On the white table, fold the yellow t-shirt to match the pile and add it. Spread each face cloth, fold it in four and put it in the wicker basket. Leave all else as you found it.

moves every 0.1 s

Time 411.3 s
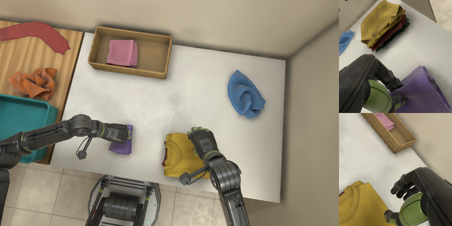C580 R518679257493600498473500596033t515523625i521571625m504571625r487571622l472573609e548647163 L444711263502600500402502519009t515476624i521451625m504451626r487452622l473451609e349667245

L500485499
L499485499
L499485499
L499486500
L499490500
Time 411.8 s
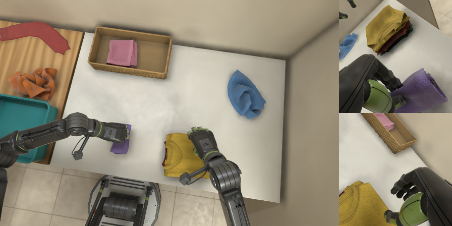C580 R518679257493600498473500596033t515523625i521571625m504571625r487571622l472573609e548647163 L444704263502600500402502519009t515475624i521451625m504451626r487452622l473451609e349664246

hold
hold
hold
hold
hold
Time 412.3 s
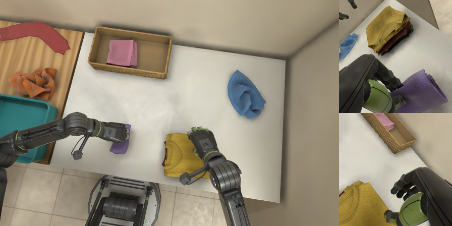C580 R518679257493600498473500596033t515523625i521571625m504571625r487571622l472573609e548647163 L444703263502600499402502519009t515475624i521451625m504451626r487452622l473451609e349663246

hold
hold
hold
L499499499
hold
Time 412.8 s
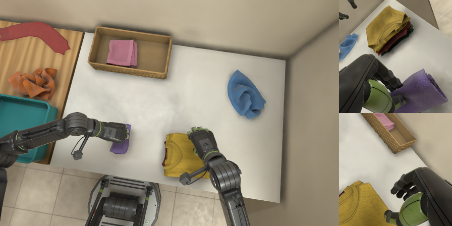C580 R518679257493600498473500596033t515523625i521571625m504571625r487571622l472573609e548647163 L444704263502600499402502519009t515475624i521451625m504451626r487452622l473451609e349663246

hold
hold
hold
hold
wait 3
R497497499500501499500 L499495500
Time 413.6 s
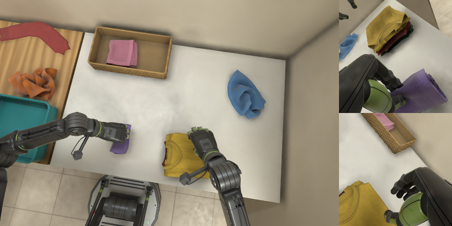C580 R518679257493600498473500596033t515523625i521571625m504571625r487571622l472573609e548647163 L444704263502600499402502519009t515475624i521451625m504451626r487452622l473451609e349663246

R495495499500502499500 L499491501
R493493499500503500500 L499486502500499501500
R491492499500504500500 L499482503500498501500
R488492499500505500500 L500479505501497501500
R485493500500506500500 L500478507501496501500e505484504
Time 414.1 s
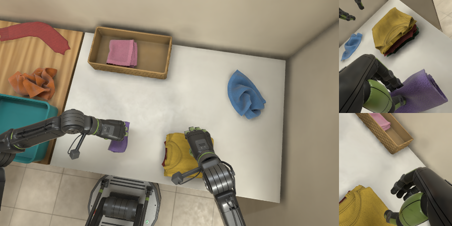C580 R514676257493600498479500598033t515523625i521571625m504571625r487571622l472573609e548646164 L444696265501600500401501517009t515475624i521451625m504451626r487452622l473451609e350659247

R483493501500507501500 L500479510500495501500e503484503
R481494501500507501500 L501481512500494501500
R480495501500506501500 L502484516500492500500
R479495502500506501500 L502485520500490500500
R480495502500506501500 L502487523500488500500
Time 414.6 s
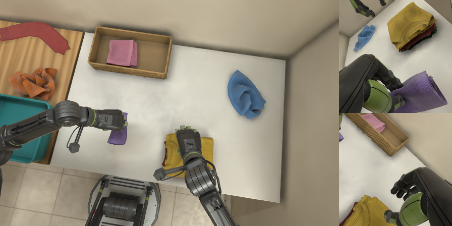C580 R503673258491600499492500600033t515523625i521571625m504571625r487571622l472573609e547646169 L445686274500600499400500501009t514475624i521451625m504451626r487452622l473451609e353653249

R479496501500506501500 L502487526501486500500
R480497501500506501500 L503489528501485500500
R480497502500506501500 L503490528501485500500t509447472
R480497502500506501500 L503492528500485500500
R480497502500505501500 L504494528500485500500
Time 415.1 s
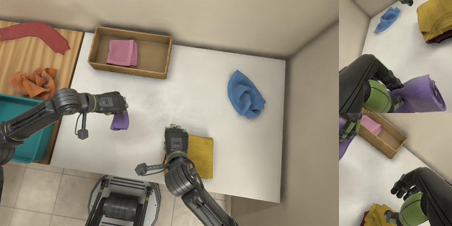C580 R493672259489599500503500600033t515523625i521571625m504571625r487571622l472573609e545647176 L447682289500600499403500474009t511475624i522451625m504451626r487451623l473451609e358648250

R480497502500505501500 L503495526501486501500
R480497501500505501500e495497515 L503495525501487501500e516489500
R480498501501505500500 L503497525501486500500
R480498502501505500500 L503497525501486500500
R480498502500505500500 L503498524500486500500
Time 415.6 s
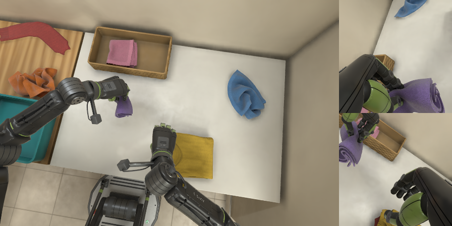C580 R483671260488599502513500599033t515523625i521571625m504571625r487571622l472573609e542646185 L450680304500600500413500451009t509474624i522452625m504450626r487450623l473451609e366644250

R480498502500504501500 L503497524500486500500
R480499502500504501500 L503497523501487500500
R482499502500504500500 L503497521501488500500r502509495
R485498501500503500500 L502498518501489500500m502518490
R487498501500502500500 L501499515501491500500
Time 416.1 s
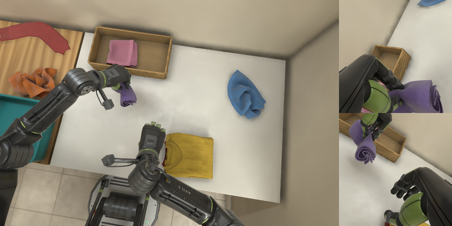C580 R474671262487599503519500598033t515523625i521571625m504571625r487571622l472573609e537646194 L452680315500600500426500433008t507474623i522452625m504450627r487452622l473451609e378641248

R490498500 L500499511501493500500
R492499500500501500500 L500498507500495500500
L499498503500497500500
hold
hold
